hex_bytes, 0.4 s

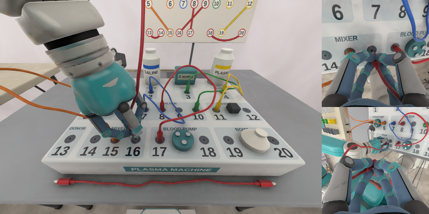R 85 -115 185, -62 78 1, 54 44 -71, 6, tips 0 -15 121, 6 0 123, 0 4 122, -13 0 121. L -58 175 135, 22 98 0, 70 -16 70, 6, tips 0 9 121, 9 0 120, 0 -10 121, -10 0 120. Base. Head 0 41. Camera 1051, 0 66 75, 100 0 0

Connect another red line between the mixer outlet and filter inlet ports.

7FD7FE809800800800FFF8008008008008008008008008008008008008147EF8A18667F87ECFFF800800800800800800800800800800800800800800800800800
